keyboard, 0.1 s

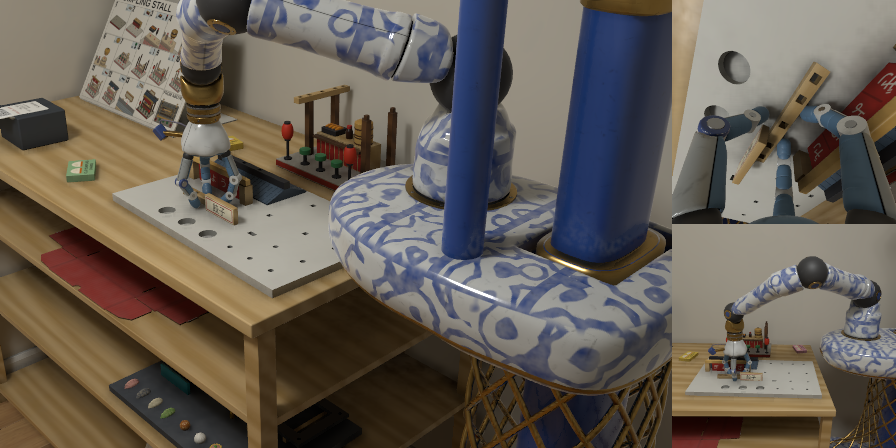R -228 615 1410, 0 100 0, 73 0 68, 43, tips 0 -28 147, 26 15 147, -26 15 147. Base. Camera 647, 1 43 90, 100 -1 0

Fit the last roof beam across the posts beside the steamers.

> x8 thumb 0 3 0
